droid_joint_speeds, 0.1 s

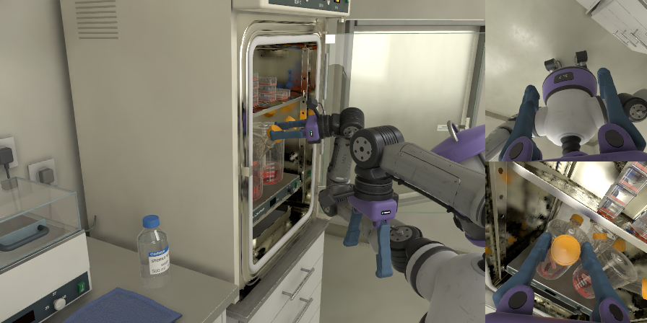R joints 63 86 15 120 -124 107 -161, 295 -565 330, 82 -54 -16, -51 -84 20, 50. L joints 150 2 -98 77 -30 98 -104, 304 -52 208, 0 0 -100, 0 -100 0, 100. Torso joints 42. Camera 710 555 607, -25 -92 -30, -96 27 -1

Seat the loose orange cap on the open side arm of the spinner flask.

[-0.14, -0.01, 0.13, -0.01, -0.01, -0.01, -0.01, 0.70, -0.01, -0.01, 0.00, -0.02, 0.00, 0.01, -0.01, 0.00, -0.002]
